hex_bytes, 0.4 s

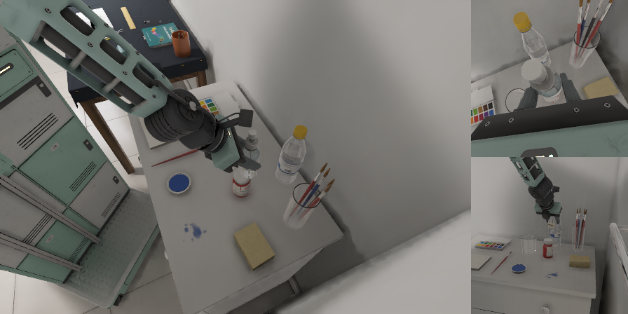R 41 455 326, 63 75 17, 25 0 -97, 42. Camera 646, 1 81 58, 100 -1 0

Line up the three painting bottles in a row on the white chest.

472A8D6C699D7FF623B50
